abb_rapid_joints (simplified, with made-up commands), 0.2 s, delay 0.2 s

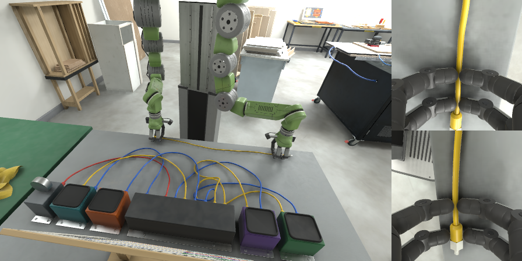R joints -30 -33 16 112 142 115 156, 252 -96 -1, 0 0 -100, 96 28 0, 2, tips 19 -10 132, 18 8 133, -18 14 131, -18 -16 130. L joints 87 -7 7 98 138 122 69, 98 525 1, 0 1 -100, -95 -31 0, 0, tips 18 10 132, 18 -7 132, -18 -8 132, -18 10 132. Torso joints 810. Base. Camera 882 398 662, -73 -31 -61, -41 91 3
T_ROB_R: MoveAbsJ [-30.4,-33.3,15.9,111.7,141.7,115.5,155.7], v10, fine, tool0;
T_ROB_R: g_MoveTo 2.1;
T_ROB_R: Set_thumb [18.7,-10.0,132.2];
T_ROB_R: Set_index [18.4,8.1,132.7];
T_ROB_R: Set_middle [-18.4,14.3,130.9];
T_ROB_R: Set_ring [-18.4,-15.7,130.4];
T_ROB_L: MoveAbsJ [86.7,-6.6,7.1,98.3,137.8,121.9,69.3], v10, fine, tool0;
T_ROB_L: g_MoveTo 0.5;
T_ROB_L: Set_thumb [18.0,9.7,132.1];
T_ROB_L: Set_index [18.4,-6.8,132.5];
T_ROB_L: Set_middle [-18.4,-7.6,132.5];
T_ROB_L: Set_ring [-18.4,10.2,132.1];
Set_torso [809.6];
Set_base [0.0,0.0,0.0];

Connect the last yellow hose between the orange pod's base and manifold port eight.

T_ROB_R: MoveAbsJ [-30.9,-33.6,16.4,112.3,141.1,116.7,155.5], v30, fine, tool0;
T_ROB_R: g_MoveTo 0.0;
T_ROB_R: Set_thumb [18.7,3.2,121.9];
T_ROB_R: Set_index [18.4,-13.6,116.3];
T_ROB_R: Set_middle [-18.4,-6.7,118.8];
T_ROB_R: Set_ring [-18.4,4.6,118.9];
T_ROB_L: MoveAbsJ [86.7,-7.1,7.7,99.1,137.0,123.4,68.4], v20, fine, tool0;
T_ROB_L: g_MoveTo 0.0;
T_ROB_L: Set_thumb [18.0,-7.7,118.9];
T_ROB_L: Set_index [18.4,18.3,112.2];
T_ROB_L: Set_middle [-18.4,17.6,112.1];
T_ROB_L: Set_ring [-18.4,-14.6,112.8];
Set_base [0.0,-0.1,0.0];
